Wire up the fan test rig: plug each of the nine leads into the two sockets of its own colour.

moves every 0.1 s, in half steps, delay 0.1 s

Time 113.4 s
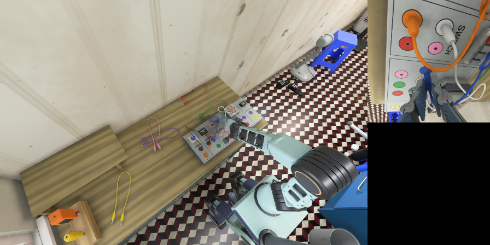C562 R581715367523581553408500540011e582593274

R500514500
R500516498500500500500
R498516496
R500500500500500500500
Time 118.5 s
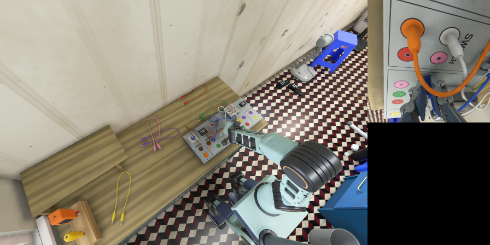C562 R581722367524580555409500540011e579595278

Re524494515
hold
hold
R496502498500500500510
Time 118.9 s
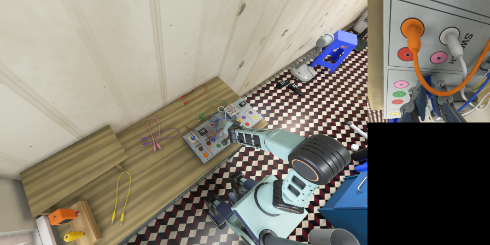C562 R581722367524580555408500540011e583593281

R496502498500500500509
hold
hold
R500500496
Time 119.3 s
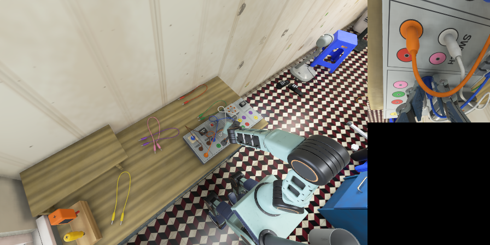C562 R581721366524580555409500540020e583593281

R494476486
R485446474498500502500
R475420473490500504500
R463406479480500509500
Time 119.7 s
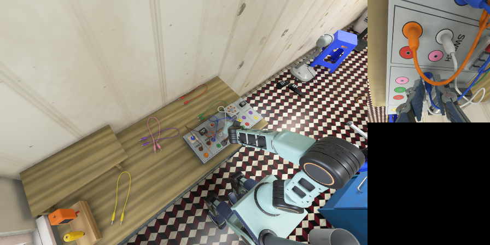C562 R579715363523580555408500540020e592590278

R454408487470500511500
R450422493464498513500
R430434496458498517500
R414448494457498519500
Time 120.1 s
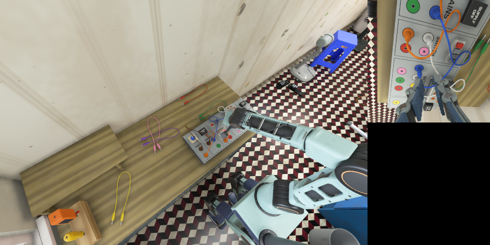C562 R569696360516591538408500540020e606588274

R396464493457498519500
R386478493461498519500
R382490491472498515500
R380498487484498508500
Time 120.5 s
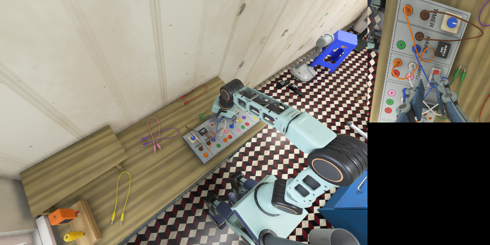C562 R548687358503600507408500538020e591591282

R381502483492498504500
R384502485494498502500
R382502487490498504500
R384504487482500509500
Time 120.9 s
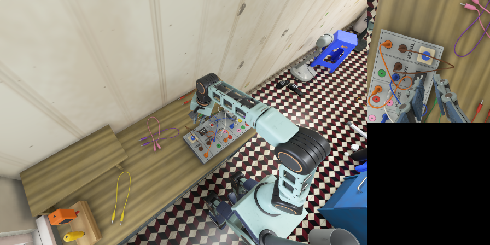C562 R522687354499600498407500537020e576598288

R384512489474500513500
R388522491472498513500
R398534491472498513500
R410546493472500513500
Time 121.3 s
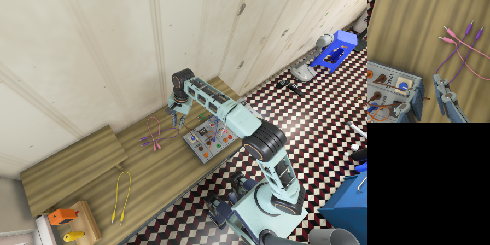C562 R499688352494598483407500536020e560612300

R422562496474500513500
R432578496476498513500
R444588496478500511500
R452592497480500511500
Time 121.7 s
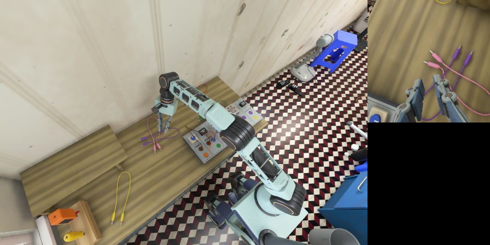C562 R478702349486591462406500535020e550632314

R464582497486500508500
R480564497
R492534496498500502500
R498512498
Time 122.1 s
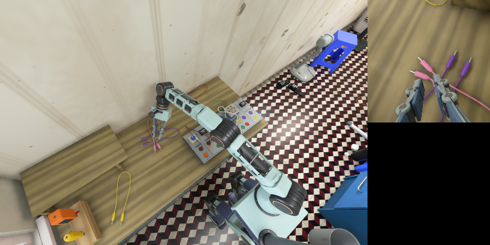C562 R471719348482586452406499534020e546648321

hold
hold
R491512474502502500513
R483524448
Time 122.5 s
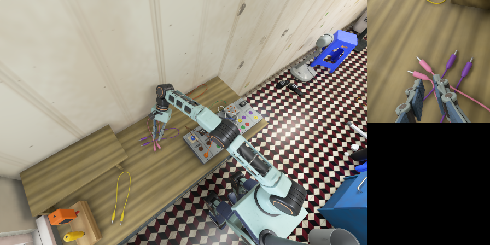C562 R470721348481585451406499534020e546649321

R480528441
R485530450500500500500
R489528466
R493522480
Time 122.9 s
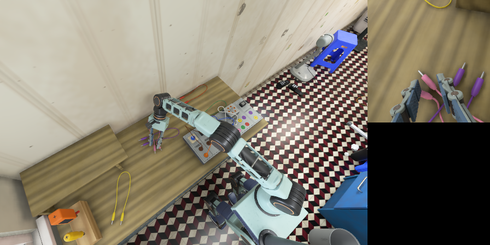C562 R467727337481586452406499535033e544642315

R496512504
R495504520
R497506518
R500510508
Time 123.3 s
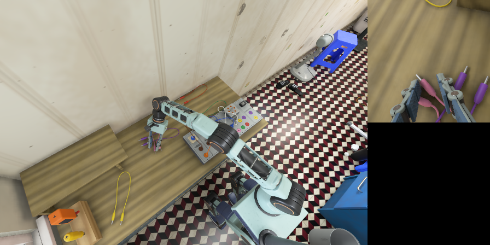C562 R465729336481586452406499535033e543645315

R500510500
R500508500
hold
hold
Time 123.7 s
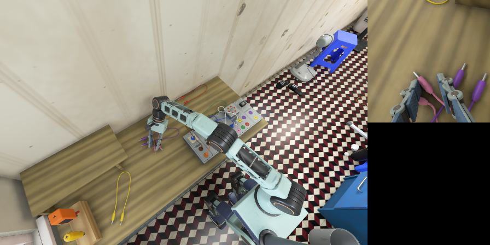C562 R465731337481586452406499535033e543647316

R500508502500500500467
hold
R500506502
R498506500
hold
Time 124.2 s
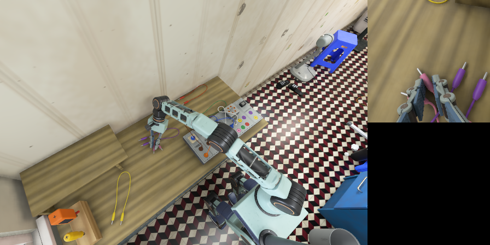C562 R466731337481586452406499535016e543647316

hold
R498486500502500502500e500486490
R500452502504498504500e506466484
R504414508512496510500
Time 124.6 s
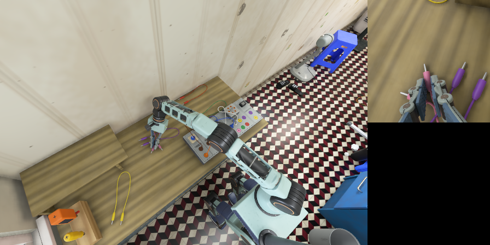C562 R465730338481586452406498535011e543646315

R508390514524492517500
R510382514537490525500
R510380514545490527500
R510382514551492529500
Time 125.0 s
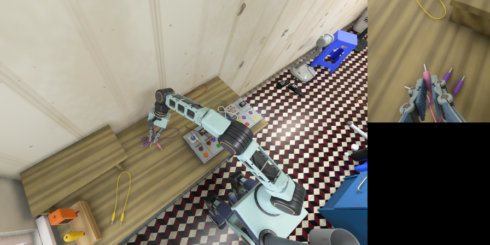C562 R466708340471590467406480528011e551624306

R510384514553492529500
R512382514557492526500
R512382514559494524500
R508382514557494522500
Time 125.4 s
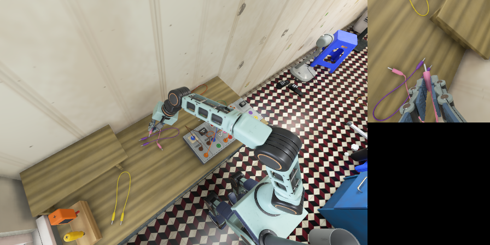C562 R469682343452588501413452508011e569601288

R509380518553492519500
R507380520544492511500
R505380520534490503500
R505382522524490493500
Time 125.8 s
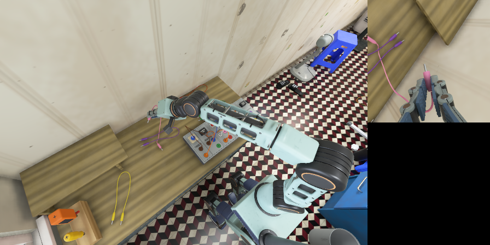C562 R471656347439574530421442482011e586592277

R507388524518490487500
R511398526514490486500
R521416527512490486500
R537438533510492486500
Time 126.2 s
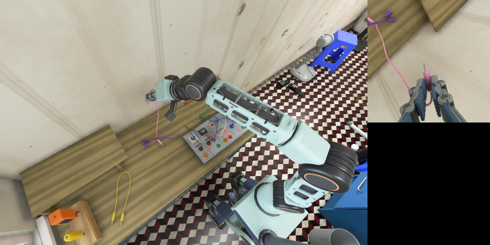C562 R472631352442573536419452467011e585592277

R553466541510492486500
R567494544510490486500
R577518546510490484500
R585538548507490480500
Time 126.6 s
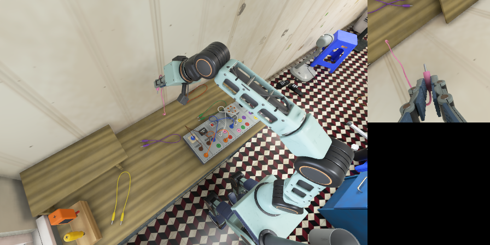C562 R484623360448576538417464458011e586592280

R589550551503488474500
R596556553501486468500
R596556553499486466500
R593556547499486468500e489506518
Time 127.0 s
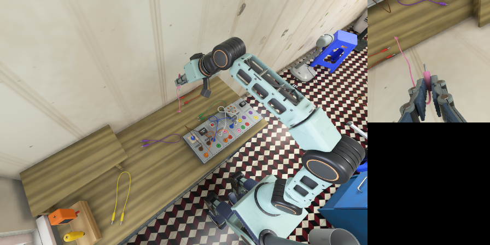C562 R501631370457582537416478450011e590591282

R593558543497486468500
R591562529493484476500
R593568519486480484500
R594570507480478499500
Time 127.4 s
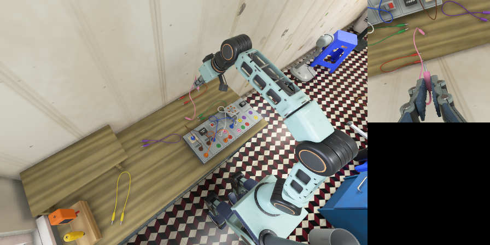C562 R521643380473591532420497440011e589592286

R592576493480476511500
R585578480483474520500
R583578468487474528500
R577578462493476534500
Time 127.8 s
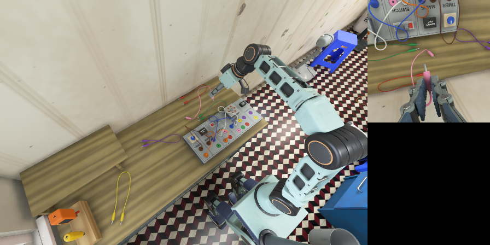C562 R542660381467593514432486428011e597591288

R575578458501480540500
R573580456507482544500
R571580454509482544500
R571582454511482544500
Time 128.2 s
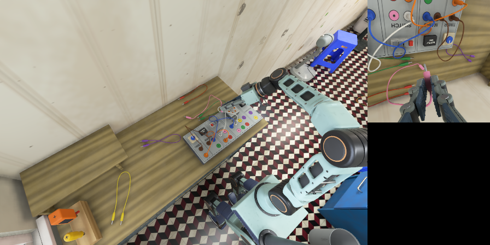C562 R561679371436577504454466418011e605590288

R571582456513484540500
R557588464515486532500
R537598477513488524500
R512590490508492514500e503558598
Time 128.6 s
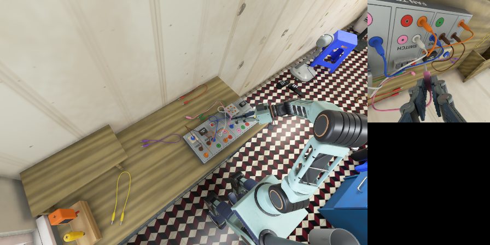C562 R576698362416554502474463411011e609596306

R492570496e492542564
R486544498e491522532
R492518500502500498500e496508508
R498504500
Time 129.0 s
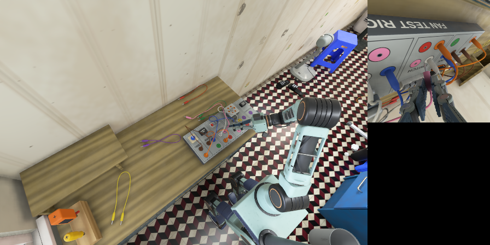C562 R576714361412548501480465409011e608606322

hold
hold
R500496498512500498500
R500494498526500493500
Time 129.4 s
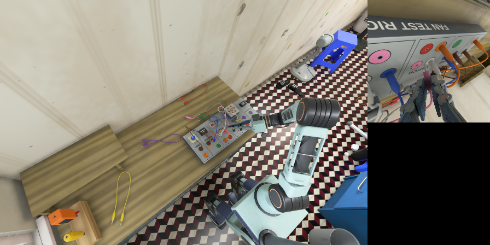C562 R576714361412548501480465408011e608606322

R500496496530500493500
R500498496530500493500
R502500496528500491500
R502500496528500491500
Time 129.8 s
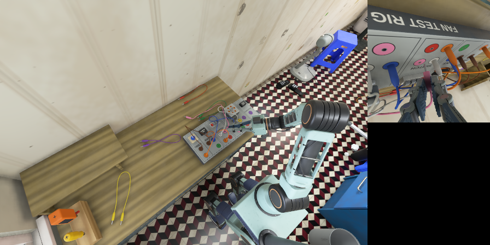C562 R576714360414551510479483404011e609602316

R500500498516500496500
hold
R500500502500498500500
hold
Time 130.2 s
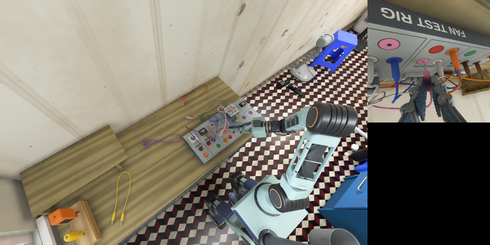C562 R576713360417552518478499402011e609600312

R500500500
hold
R498502502
R496504504
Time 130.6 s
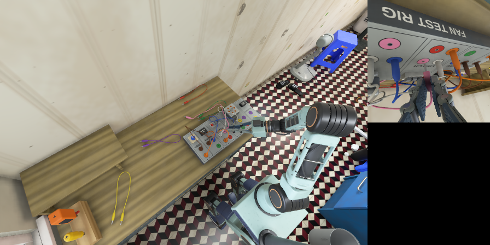C562 R576713360417552518479499402011e609600313

R496506502
R498506500
R500508500
R500508500
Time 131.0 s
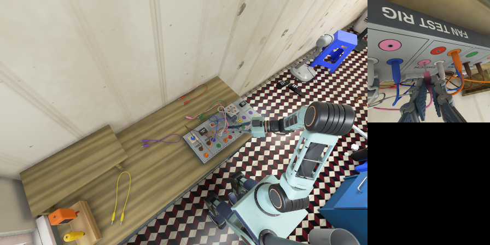C562 R575714360417552518479499402011e609601314

R500506500
R500506500
hold
hold
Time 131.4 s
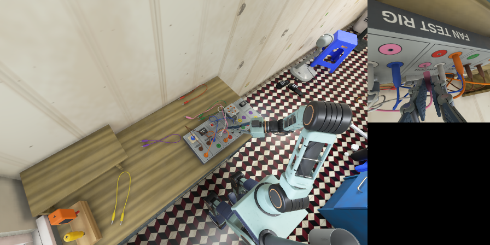C562 R575716360416552518479499402011e609601315

hold
R502502500
R502506500
R502510500
R500512500
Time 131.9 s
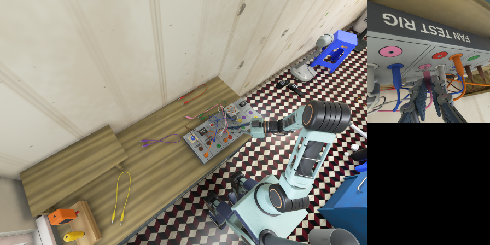C562 R575717360416552518479499402011e609602316

R500512500
R502512500
R502514500
R502518500
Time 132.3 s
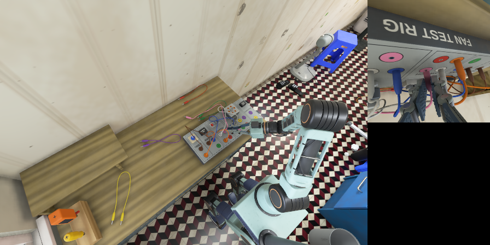C562 R576718360416551518479500402011e609603318

R502518500
R502518500
R502522500
R504526500
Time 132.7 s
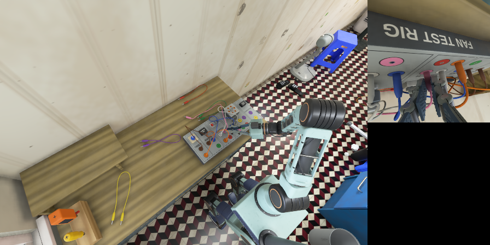C562 R576720360415550518479500402011e609605320

R504530500
R502530500
R502530500
R502530500
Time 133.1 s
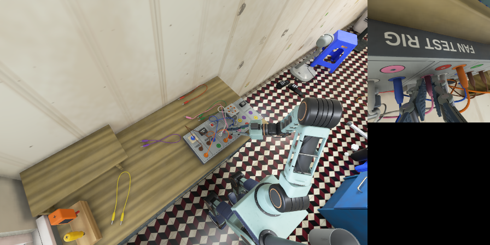C562 R576722360415549518479500402012e610607323

R502530500
R500502502500500500500
hold
hold
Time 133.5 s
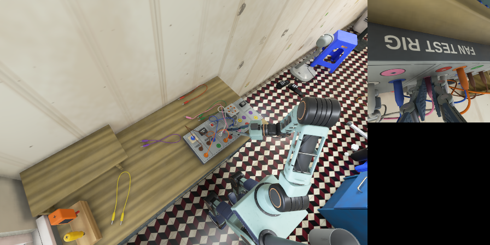C562 R576722360414548518479499402011e610607324

hold
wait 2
R500502502500500498510
R500502502500500498509
hold
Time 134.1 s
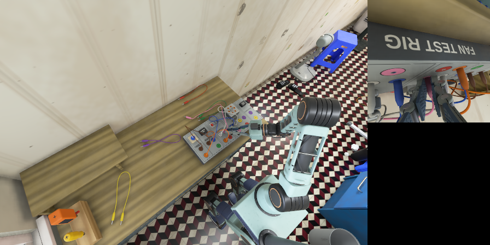C562 R576722360415549518479500402012e610607323

hold
R506494498
R526470493496502498500
R538446493488508494500
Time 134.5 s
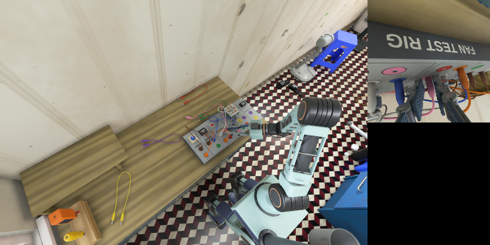C562 R576722360415549518479500402020e610607323

R530432495474516487500
R514430498461522477500
R500438502457526471500
R490446506459528465500
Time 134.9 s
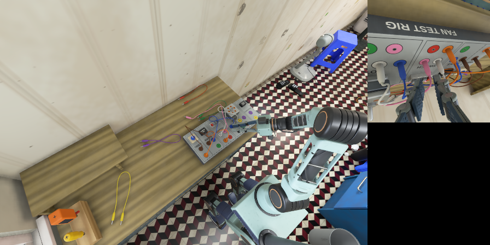C562 R582710359421558517470487405020e610595302

R486454506463530463500
R482454509467532463500
R476460513469534463500
R473464519471536461500
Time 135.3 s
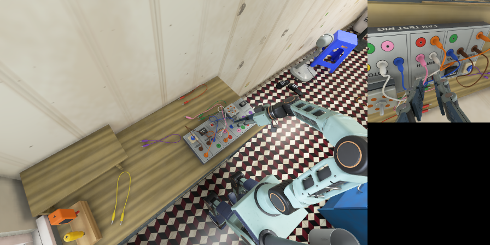C562 R580697360446583511442473423020e611588280

R465468521473540461500
R459474523477544461500
R455480527479548463500
R451484531483552470500
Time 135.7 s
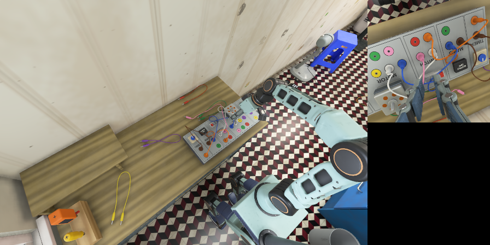C562 R572689365476597504417481448020e606589281

R447490534488556484500
R445494534492560496500
R445498534494562502500
R445502536494562506500
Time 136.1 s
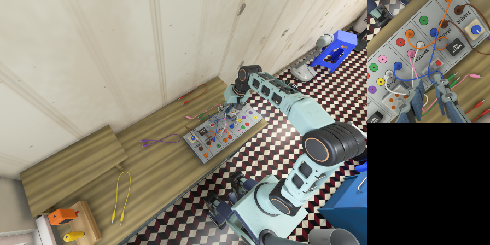C562 R560687372491600500401491488020e594593292

R449506533492560514500
R453510533489558522500e475518529
R459516531487554528500
R461524529485552532500
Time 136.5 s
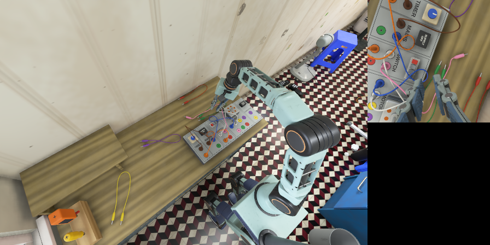C562 R549688379482598498407484534020e587597299

R469530527483548532500
R473538523481548535500
R478548517477546537500
R486552512475544535500
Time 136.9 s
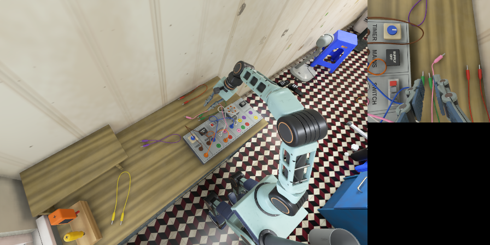C562 R541694385458591496433472569020e586601306

R492556510471544535500
R494560506467542533500
R496564506465540529500
R492562506465538525500
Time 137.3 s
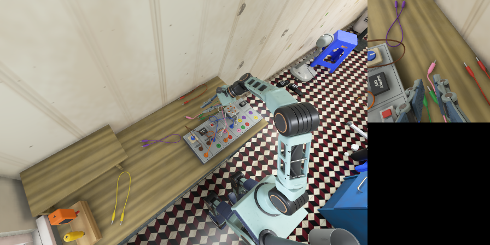C562 R538707387435576495467478592020e588606316

R490562502467532521500
R490552500476522513500
R494530500488512506500
R498508500
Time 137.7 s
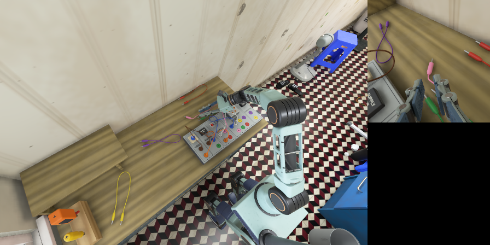C562 R537720388423564495492498600020e589614327

hold
R500500500500500498500
R500500500
hold
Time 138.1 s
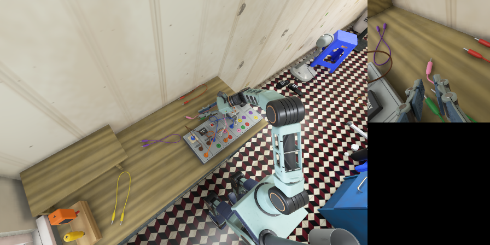C562 R536721388423563495494500600020e589615328

R494502500500500500508
R476512499
R458522497
R448526497
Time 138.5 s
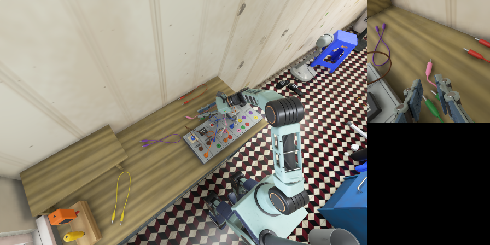C562 R534722388423564495494500600028e588616328

R448528499500502500500
R458528499
R470528499
R482524501
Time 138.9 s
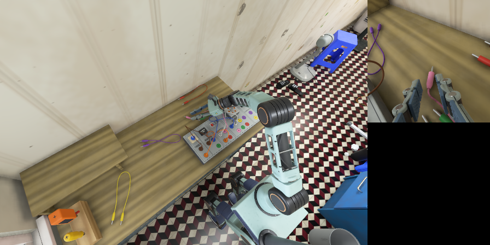C562 R523728388423564495494500600028e583620330

R488516500
R494508498
hold
hold
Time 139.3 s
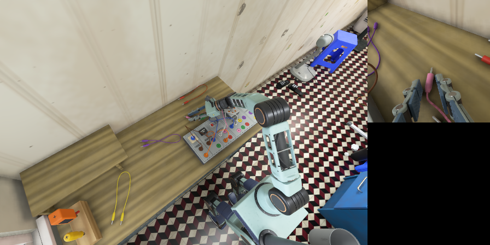C562 R521731388423564496495500600028e582622331

R498506498500500500472
hold
hold
R498504502
hold
